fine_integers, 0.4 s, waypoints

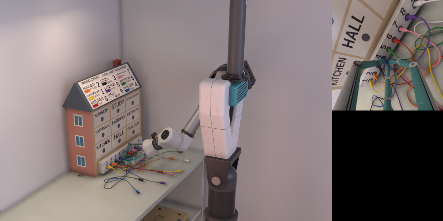R 610 -360 35, 84 -3 -54, -54 2 -84, 7, tips 0 -13 199, 8 5 200, -7 4 200. Base. Camera -472 1439 1011, 41 -85 -33, -90 -43 -1
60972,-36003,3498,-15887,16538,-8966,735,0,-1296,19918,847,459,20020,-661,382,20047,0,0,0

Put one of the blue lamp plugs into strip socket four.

61441,-36049,3706,-15872,16538,-8983,1238,0,534,19318,-1357,-782,18884,1427,-870,18895,-16,2,-1
